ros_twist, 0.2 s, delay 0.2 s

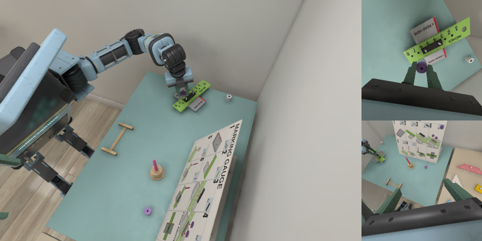R 432 -144 382, 46 45 -76, 69 -72 0, 110. L 486 497 110, 16 7 -98, 73 66 17, 26. Base. Camera 831 -50 862, -30 46 -84, 84 55 0

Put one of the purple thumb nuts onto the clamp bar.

right_twist: {linear: {x: 0.000, y: 0.000, z: 0.000}, angular: {x: 0.00, y: 0.00, z: 0.00}}
right_gripper: {position: 0.110}
left_twist: {linear: {x: 0.006, y: 0.022, z: -0.070}, angular: {x: -0.07, y: 0.17, z: 0.27}}
left_gripper: {position: 0.000}
cmd_vel: {linear: {x: 0.000, y: 0.000}, angular: {z: 0.00}}
